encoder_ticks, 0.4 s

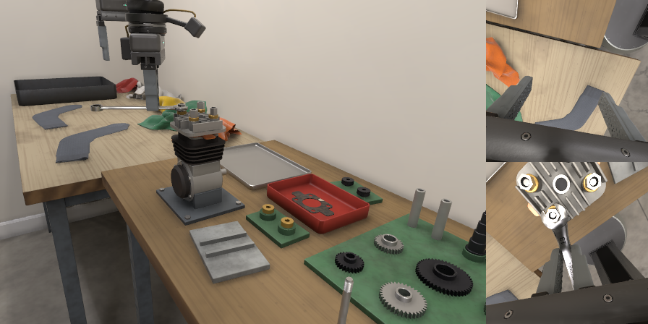R joints 111 -6 -104 107 -69 16 44, 404 35 201, 0 -1 -100, -36 -93 1, 13. L joints 133 39 -126 130 -65 21 -92, 419 280 266, 0 1 -100, -100 -6 0, 90. Torso joints 766. Base. Camera 235 -590 339, 47 80 -37, 87 -49 3
3313,1977,862,3261,1268,2226,2553,13,3559,2495,619,3525,1304,2282,1003,90,766,0,0,2048

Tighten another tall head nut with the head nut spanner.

3317,1979,872,3298,1269,2219,2548,0,3559,2496,619,3525,1304,2282,1003,90,766,0,0,2048
